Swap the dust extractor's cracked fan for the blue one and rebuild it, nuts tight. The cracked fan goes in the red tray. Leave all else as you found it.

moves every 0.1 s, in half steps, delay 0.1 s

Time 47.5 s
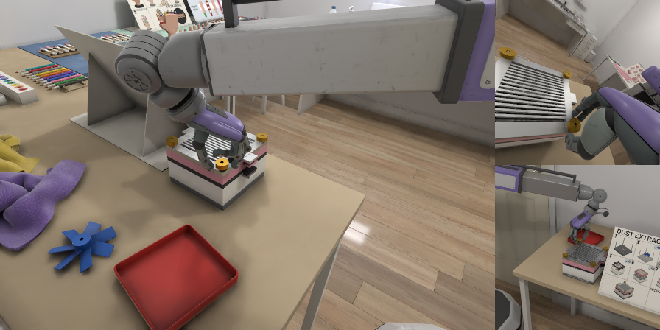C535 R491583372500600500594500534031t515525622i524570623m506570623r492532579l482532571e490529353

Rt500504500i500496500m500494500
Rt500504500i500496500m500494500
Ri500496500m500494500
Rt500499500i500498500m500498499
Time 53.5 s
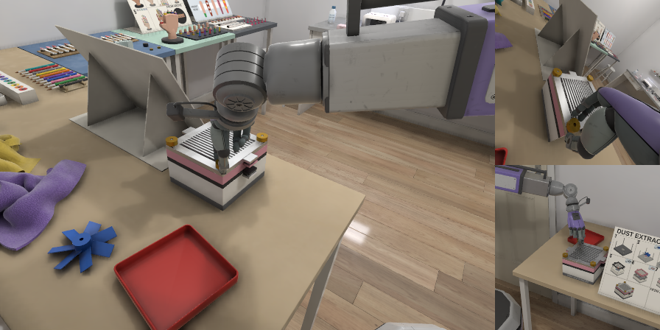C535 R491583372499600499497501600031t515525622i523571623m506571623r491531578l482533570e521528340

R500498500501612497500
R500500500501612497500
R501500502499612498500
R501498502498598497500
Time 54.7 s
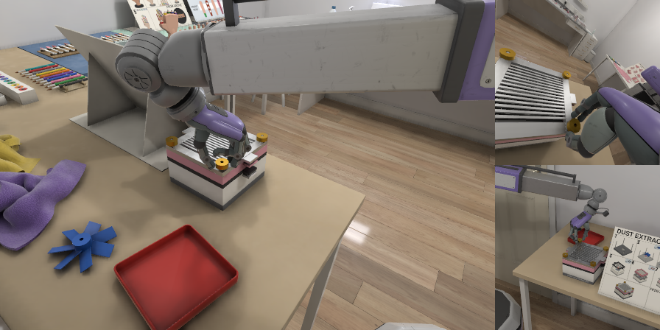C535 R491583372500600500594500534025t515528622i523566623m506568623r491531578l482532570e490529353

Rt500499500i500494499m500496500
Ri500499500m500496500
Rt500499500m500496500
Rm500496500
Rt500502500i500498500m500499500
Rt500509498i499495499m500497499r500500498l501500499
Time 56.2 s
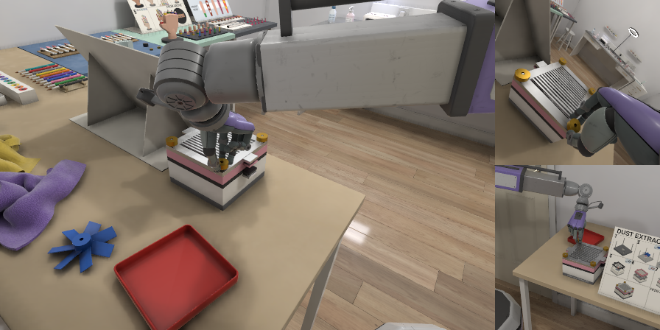C535 R491583372500600500538500593017t516530622i524562623m506561622r492529570l484530560e505528342

R502498499500392500500m500492497r500499496l500500498
R503498501499394503500r500500496
R503498501499394503500
R504498500499394503500
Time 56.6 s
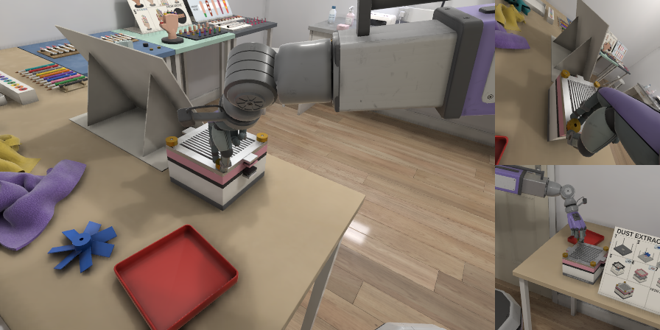C535 R491583372501600500451501587017t515530621i523563623m506562622r492528566l483530557e531527344

R503498501499398503500r500500497l500501500
R503498501499400503500
R504498502499402503500
R504498502497406502500
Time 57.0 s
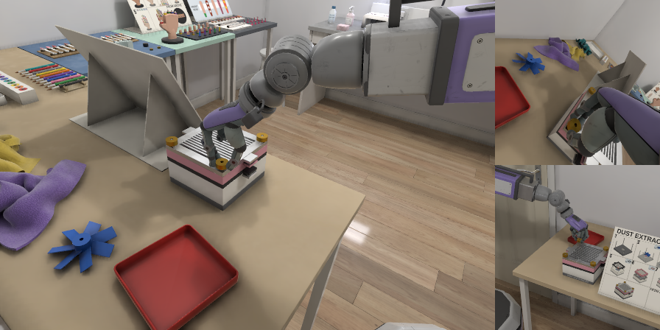C535 R491583372501600501408501540017t515530621i523563623m506562622r492528565l483531556e539527353

R504498502497402502500
R503498501498396501500
R503498501498392501500
R501498502496392500500
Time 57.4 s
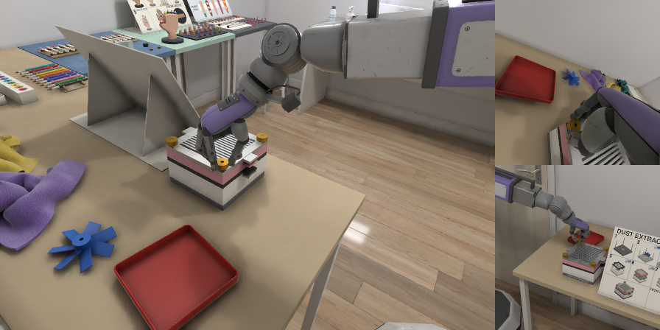C535 R491583372501600502405501468017t515530621i523563623m506562622r492528565l483531556e539527369

R501498502496392500500
R502498503497392499500
R501498502499392498500
R501498502499392498500
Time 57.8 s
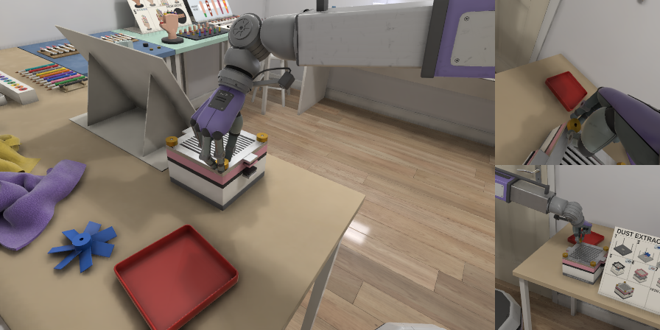C535 R491583372499600501455501411017t515530621i523563623m506562622r492528565l483531556e524528384

R503498501498390497500
R501498502498392497500
R501494502498422497500
R503488501499466498500
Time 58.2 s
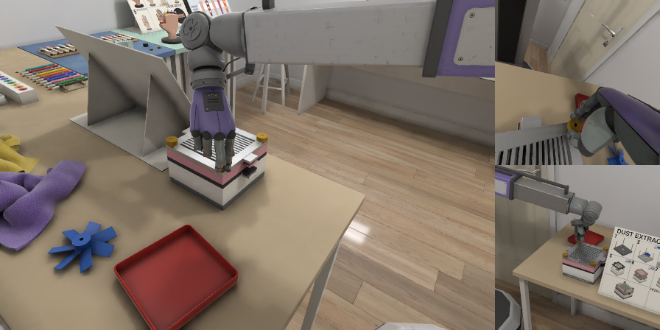C535 R491583372499600500530501405017t515530621i523563623m506562622r492528565l483531556e503529386

R503482501
R503478501
R503478501
R503480501
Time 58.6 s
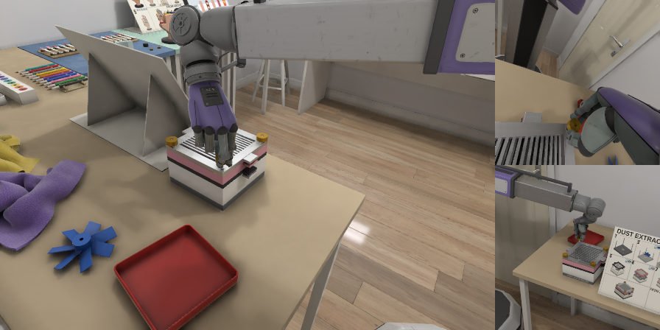C535 R491580372500600500537500407017t515530621i523563623m506562622r492528565l483531556e500526385

hold
R503494501
hold
hold
R503492501500506500500
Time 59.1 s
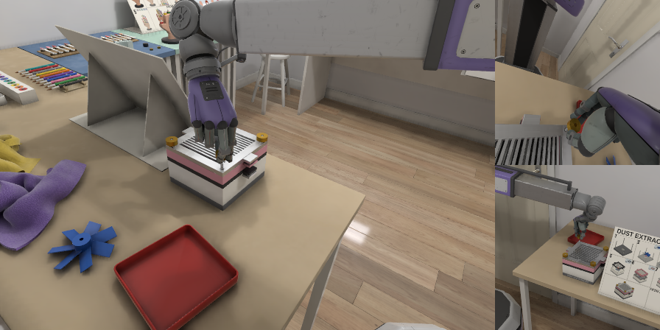C535 R491578372500600500537500407017t515530621i523563623m506562622r492528565l483531556e500524385

R504488500500518500500
R509486499500544500500
R513486499500568500500
R517490501500586500500
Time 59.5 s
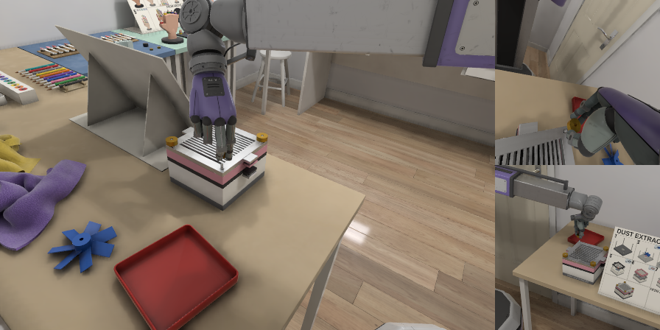C535 R492576372501600500515500401017t515530621i523563623m506562622r492528565l483531556e504523387

R517496501499596503500
R517498501499600503500
R518496498501602502500
R518496498501602502500
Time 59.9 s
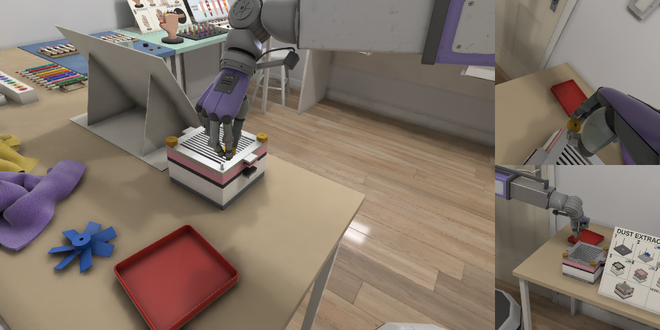C535 R494575372501600500448500415017t515530621i523563623m506562622r492528565l483531556e524522386

R519498500501604502500
R519498500501602502500
R518498498501602502500t502518494i498487497r500501498
R518498498501602502500
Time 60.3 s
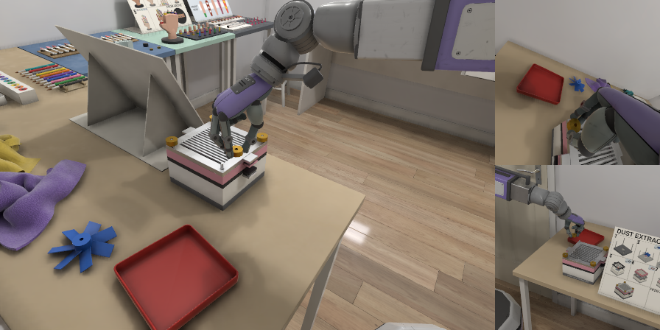C535 R498575372501600499404501472017t515530621i523563623m506562622r492528565l483531556e543521373

R516498500503604501500
R516496500503602501500
R515496498503598501500
R515498498503598501500
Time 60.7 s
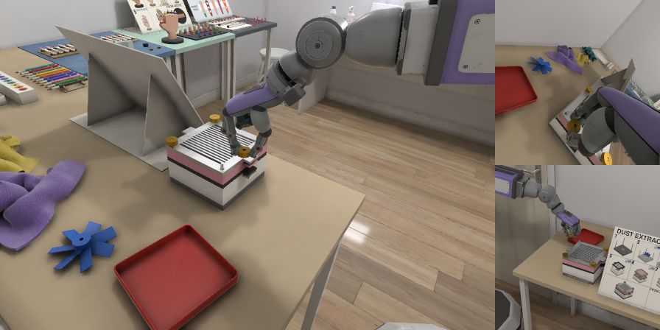C535 R501575372501600498411502545017t514529622i523561623m506561622r492529564l483531556e550521356

R514498501504600500500t504520493i499490497m500493497
R514498501504604500500
R514498501504604500500
R514498501503600498500
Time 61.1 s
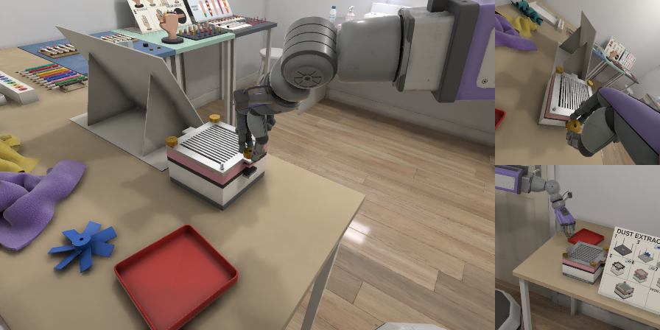C535 R504576371499600499473501596017t515529622i524561623m506561622r492529564l483531556e540521340

R517502501501598497500
R524516502501584497500
R531534500501566497500
R533564501501540497500
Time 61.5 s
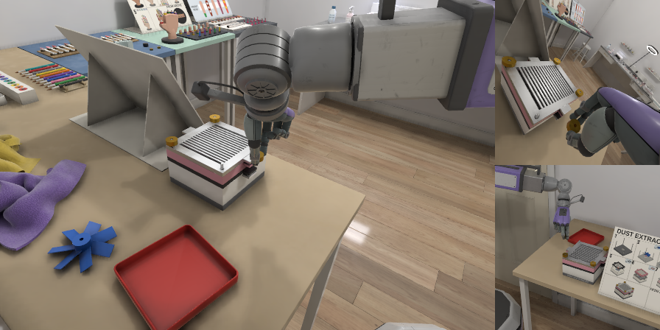C535 R508578371499600500528501596017t515529622i524561623m506561622r492529564l483531556e530523339

R531590500501518497500
R523602500
R514602501500502500500
R508582502
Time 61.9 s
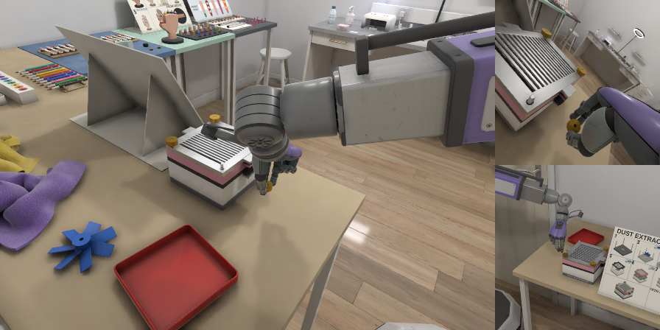C535 R513598371500600500540500591017t515529622i524561623m506561622r492529564l483531556e529538339

R505558501
R504532500
R503514501
Rt503518494m500495498
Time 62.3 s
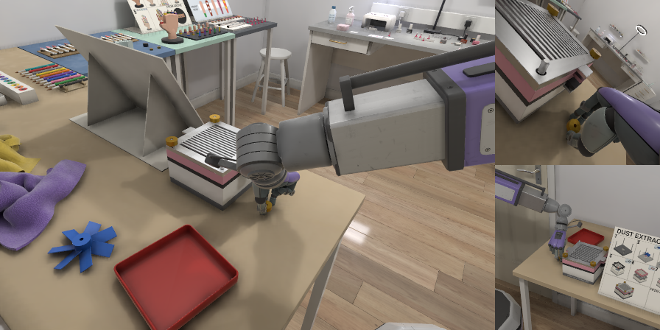C535 R514609371500600500541500591017t515529622i524561623m506561622r492529564l483531556e529549339

Rt503514495i498492498m500497498
hold
hold
Rt502512496i499494498m500497499
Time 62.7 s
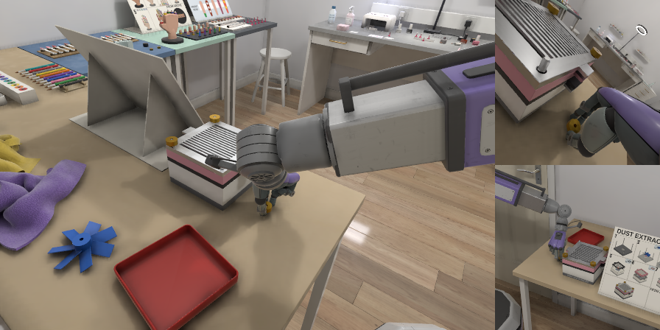C535 R514609371500600500541500591018t515529622i524561623m507562622r492529564l483531556e529550339

Rt501505499i500498500m500499500r500500499
Rt499500500i500501500m500501500r500500501l500500501
Rt500499500r499500500l499500500
Rt500499500m500501500r500500499l500500499
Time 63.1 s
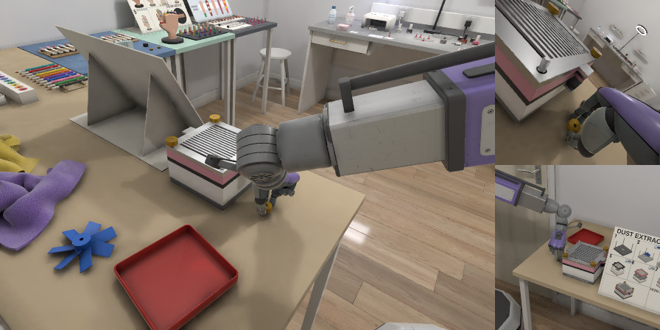C535 R514609371500600500541500591021t515527622i524563623m507563622r492529565l482531556e529550339

Rt500499500i500501500m500501500r500500499l501500500
Rt500498500i500503500m500503500r500500501l501500501
Rt500494500i500509500m500507501r500500503l501499504
Rt500493500i500510500m500509501l500500508
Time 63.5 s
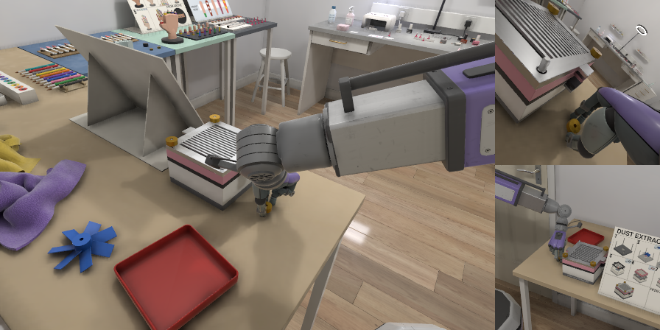C535 R514609371500600500541500591024t515526622i524565623m507565622r492529565l483531556e529550339

Rt500496500r499501509l500499508
Rt500499500i500503500l500501508
Rr499502506l500501505
Rr500501503l500502504
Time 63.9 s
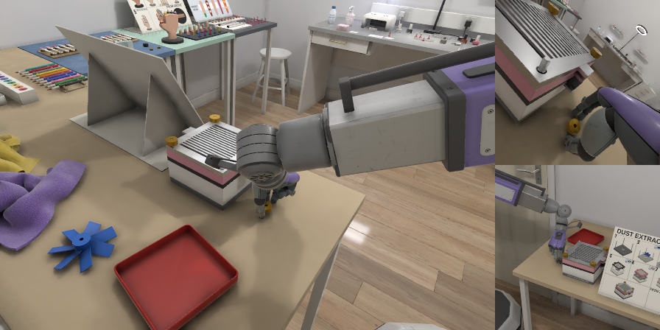C535 R514609371500600500541500591038t514521622i524574623m507573623r491530574l482531565e529550339

Rr500501503l500501502
Rl500501502
R503488501l500501502
R501474502l500500503
R501446506500504500500l500500502
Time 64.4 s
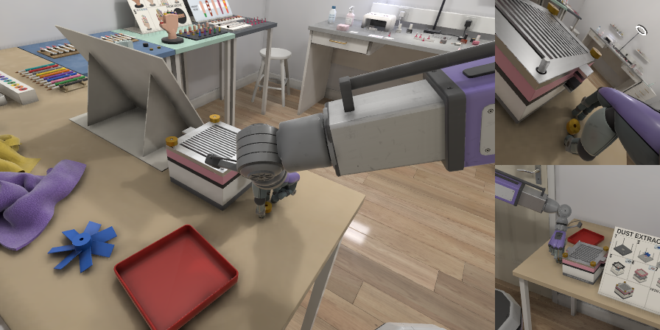C535 R514608371500600500541500591037t514521622i524573623m507573623r491531578l482532569e529548339

R502420511500510500500
R500400519500514500500
R500394526500520500500
R497400544500538500500
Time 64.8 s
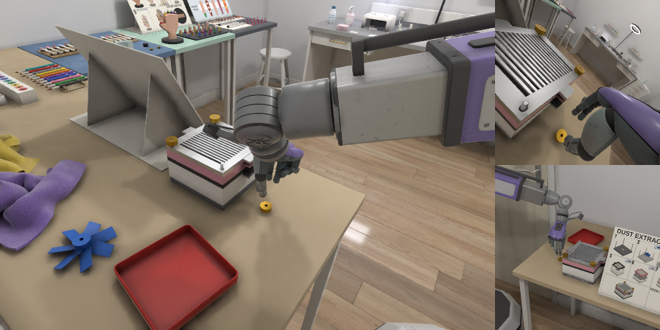C535 R514593373500600500546500589037t514521622i524573623m507573623r491531578l482532570e528536342

R494418567500556500500
R490442588500572500500
R492460601500584500500
R493480589499572498500
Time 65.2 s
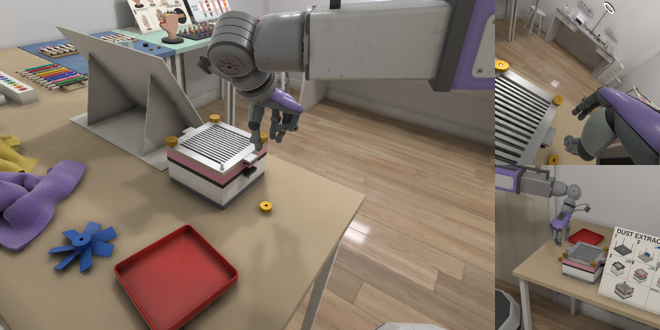C535 R512575389499600500581501559037t514521622i524573623m507573623r491531578l482532570e514521365

R495496564501552497500
R498504534502528499500
R501508513
R504504502500502500500
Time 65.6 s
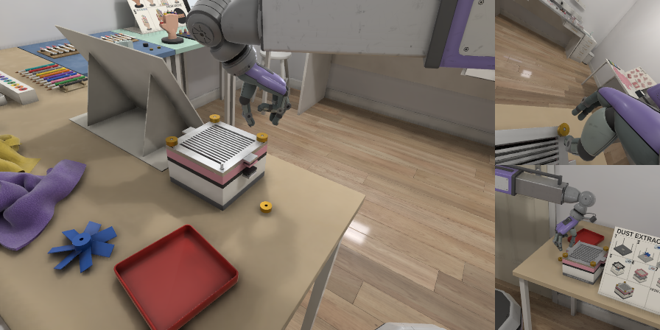C535 R511574400500600500595500530037t514521622i524573623m507573623r491531578l482532570e508521378

hold
hold
hold
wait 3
R502510499
